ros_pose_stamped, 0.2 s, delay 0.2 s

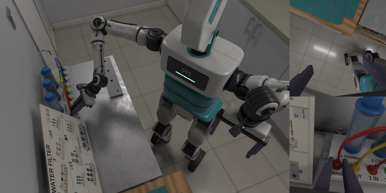R 505 -454 910, 61 -37 -70, -51 -86 1, 23. L 325 297 1228, 0 0 -100, 0 -100 0, 128. Base. Camera 770 267 1962, -46 -36 -81, -63 78 0
right_pose: {position: {x: 0.5051, y: -0.4541, z: 0.9102}, orientation: {x: 0.889, y: -0.243, z: 0.373, w: 0.107}}
right_gripper: {position: 0.0232}
left_pose: {position: {x: 0.3253, y: 0.2966, z: 1.2284}, orientation: {x: -1.000, y: 0.000, z: 0.000, w: 0.000}}
left_gripper: {position: 0.1280}
base: {forward: 0.0000, left: 0.0000, turn_left: 0.000}

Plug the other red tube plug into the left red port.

right_pose: {position: {x: 0.4791, y: -0.4380, z: 0.9150}, orientation: {x: 0.890, y: -0.244, z: 0.371, w: 0.103}}
right_gripper: {position: 0.0502}
left_pose: {position: {x: 0.3253, y: 0.2966, z: 1.2283}, orientation: {x: -1.000, y: 0.000, z: 0.000, w: 0.000}}
